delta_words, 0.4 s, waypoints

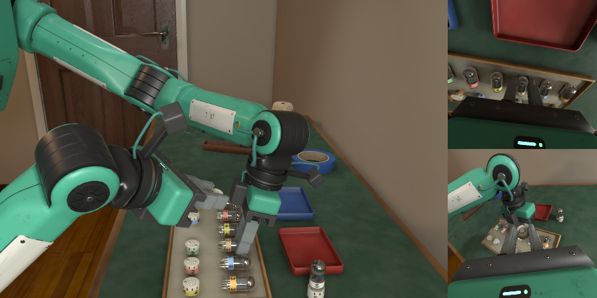R -15 263 503, 64 46 62, 60 20 -77, 24. L 35 403 592, -26 97 -1, 6 1 -100, 21. Camera 425, 0 36 93, 100 -1 0

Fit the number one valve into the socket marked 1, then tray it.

R close 24 L left 4 up 78 away 1 tipnear 11 cw 15 tipright 16 close 20
